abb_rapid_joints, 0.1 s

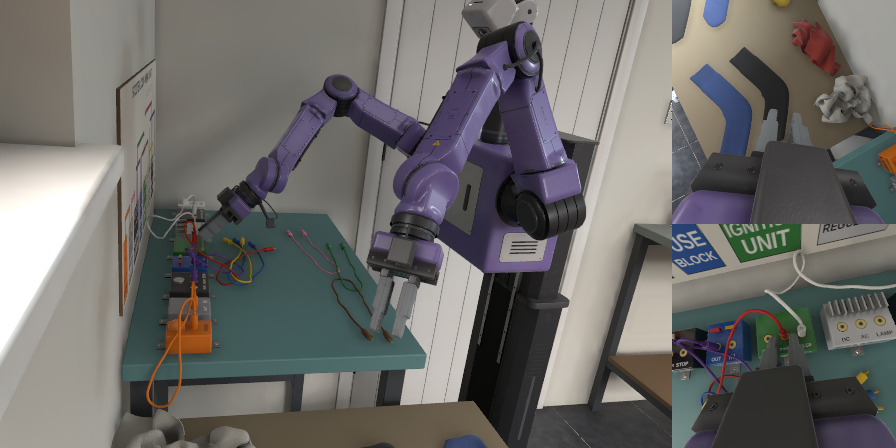R joints 123 36 37 103 -114 -46 105, 646 -222 887, 70 -4 -71, -7 -100 0, 16. L joints 162 -14 -27 124 16 -21 28, 467 445 993, 34 42 -84, 77 -64 -1, 20. Torso joints 686. Base. Camera 777 1058 1349, -32 -90 -31, -95 30 11
T_ROB_R: MoveAbsJ [123.3,36.0,36.7,103.4,-113.9,-46.4,105.4], vmax, fine, tool0;
T_ROB_R: g_MoveTo 15.9;
T_ROB_L: MoveAbsJ [162.3,-14.5,-27.2,123.5,15.9,-20.8,28.2], vmax, fine, tool0;
T_ROB_L: g_MoveTo 20.3;
Set_torso [685.7];
Set_base [0.0,0.0,0.0];

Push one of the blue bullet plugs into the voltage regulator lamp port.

T_ROB_R: MoveAbsJ [130.8,40.8,35.6,106.0,-92.0,-42.9,75.9], vmax, fine, tool0;
T_ROB_L: MoveAbsJ [162.3,-14.5,-27.2,123.6,16.0,-20.7,28.3], vmax, fine, tool0;
